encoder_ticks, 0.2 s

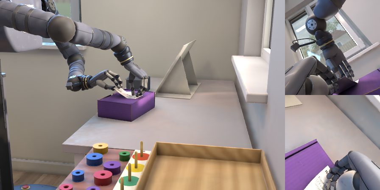R joints 78 10 -99 78 53 -66 72, 577 41 88, -16 -2 -99, 98 14 -16, 1, tips 15 38 124, 21 53 125, 4 55 125, -13 56 122, -27 59 109. L joints 18 30 -73 106 -78 -66 107, 495 49 106, 87 -14 -47, -47 1 -88, 0, tips 15 -42 124, 21 -53 125, 4 -55 125, -12 -49 121, -28 -50 109. Torso joints 722. Base. Camera 922 -1394 436, -21 95 -24, 98 22 0
2934,2160,922,2941,2656,1297,2862,1,15,38,124,21,53,125,4,55,125,-13,56,122,-27,59,109,2255,2394,1213,3250,1165,1303,3261,0,15,-42,124,21,-53,125,4,-55,125,-12,-49,121,-28,-50,109,722,0,0,2048

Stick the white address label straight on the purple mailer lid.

2930,2158,919,2937,2658,1298,2860,3,15,38,124,21,57,126,4,56,125,-13,56,122,-27,58,109,2256,2396,1219,3263,1193,1310,3240,0,16,-48,122,21,-48,123,4,-53,124,-12,-49,121,-28,-51,109,721,0,0,2048
